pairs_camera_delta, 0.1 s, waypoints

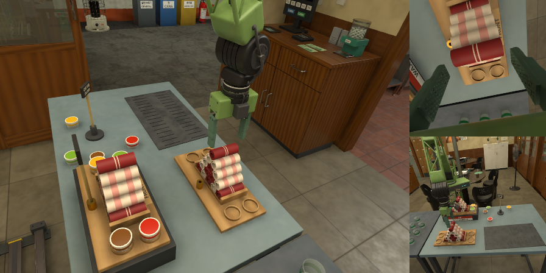R 60 6 701, -9 80 60, 88 -22 42, 86. Base. Camera 595, 9 -80 -60

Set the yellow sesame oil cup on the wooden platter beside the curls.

position x=+0 y=+1 z=+0 rotation rx=+0.1 ry=-0.4 rz=-0.3 | base forward=-23 left=-42 turn_left=+2.6
